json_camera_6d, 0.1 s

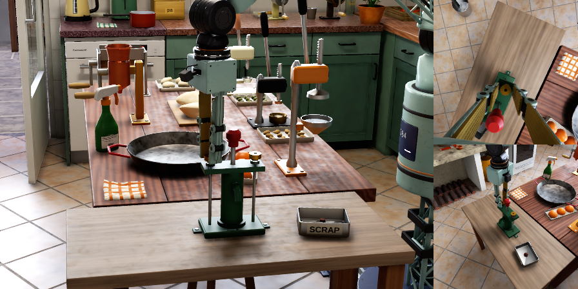R -15 16 1817, -1 95 31, -44 -28 85, 42. Camera 1562, 1 -95 -31
{"arm": {"position": [-0.015, 0.016, 1.817], "rotation": [-0.900, 0.123, -0.418, -0.436, -0.284, 0.854], "gripper": 0.042}}

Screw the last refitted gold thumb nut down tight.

{"arm": {"position": [-0.015, 0.016, 1.817], "rotation": [-0.684, 0.217, -0.696, -0.729, -0.220, 0.648], "gripper": 0.042}}
